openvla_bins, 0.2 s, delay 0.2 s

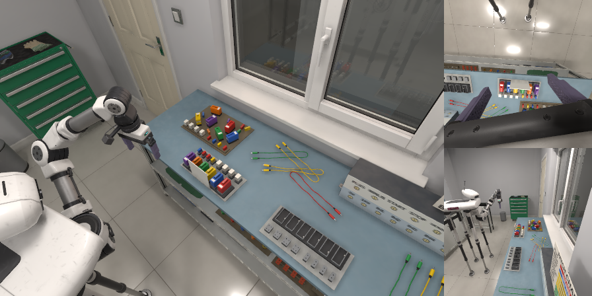R -280 9 904, 10 66 75, -89 -27 36, 110. Base. Camera 1127, -10 -66 -75

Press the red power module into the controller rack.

128 128 128 128 128 128 255 138 133 126
